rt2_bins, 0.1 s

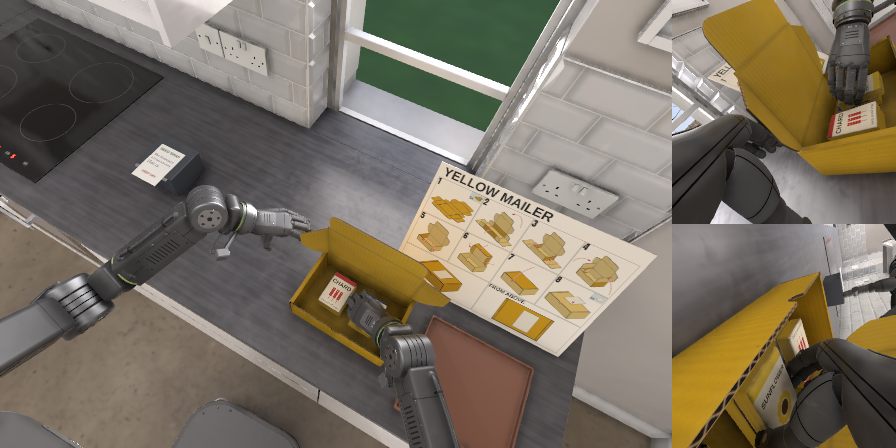R 525 -201 35, 51 -5 -86, 9 100 0, 51, tips 12 8 104, 17 71 105, 3 71 105, -11 63 102, -23 66 92. L 564 17 113, 15 -24 -96, -51 81 -29, 81, tips 13 10 103, 17 -88 105, 4 -89 105, -10 -90 102, -24 -88 85. Base. Camera 263 -199 844, 47 17 -87, 43 -90 5

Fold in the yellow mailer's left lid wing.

0 128 128 128 128 128 128 143 128 128 128 128 128 128 128 128 128 128 128 128 128 128 128 123 117 130 126 126 141 0 128 128 128 129 127 128 128 128 128 128 128 128 128 128 128 128 128 128
